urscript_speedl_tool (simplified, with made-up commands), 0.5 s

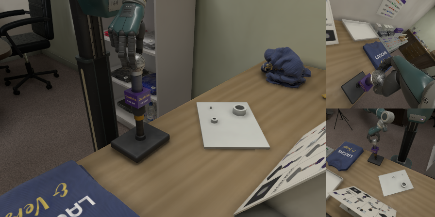R -77 239 651, 1 100 0, -30 1 -95, 44, tips 12 13 124, 24 72 126, 7 73 125, -10 40 62, -21 39 55. Camera 519, -1 51 86, 100 1 0

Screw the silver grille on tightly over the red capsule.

speedl(in_tool([-0.003, -0.002, 0.000, -0.02, 0.01, 2.05]), a=5)
rq_move(177)
set_thumb([0.002, 0.001, -0.002])
set_index([0.000, 0.000, 0.000])
set_middle([0.000, 0.000, 0.000])
set_ring([0.000, 0.001, -0.006])
set_little([-0.001, 0.000, -0.003])
